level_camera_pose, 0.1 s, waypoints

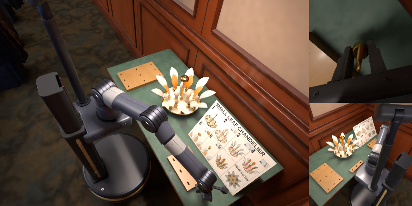R 266 1072 276, 17 98 -1, -1 0 -100, 25. Base. Camera 1096, 1 78 63, 100 -1 0
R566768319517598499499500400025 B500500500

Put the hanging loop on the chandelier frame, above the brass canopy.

R565757336516599506535500406010
